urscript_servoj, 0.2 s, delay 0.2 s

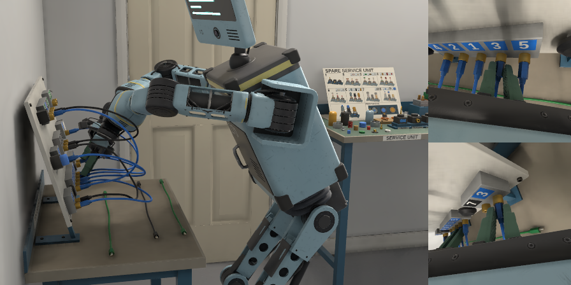R joints 127 56 -122 102 -94 21 -109, 608 -241 136, 55 47 -69, -17 -74 -65, 13. L joints 125 -12 -118 66 -105 78 -113, 610 -43 137, 53 30 -80, -13 -90 -42, 13. Torso joints 417. Base. Camera 612 1814 674, -22 -95 -23, -97 22 1
servoj([2.2246, 0.9742, -2.1277, 1.7764, -1.6397, 0.3622, -1.9037]) # right
rq_move(224) # right
servoj([2.1833, -0.2053, -2.0568, 1.1459, -1.8360, 1.3659, -1.9647]) # left
rq_move(224) # left
set_torso([0.417])
set_base([0.000, 0.000, 0.0000])

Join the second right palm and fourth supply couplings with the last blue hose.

servoj([2.2241, 0.9716, -2.1277, 1.7789, -1.6522, 0.3622, -1.8896]) # right
rq_move(201) # right
servoj([2.1833, -0.2035, -2.0534, 1.1416, -1.8309, 1.3685, -1.9724]) # left
rq_move(189) # left
set_base([0.000, 0.000, -0.0004])
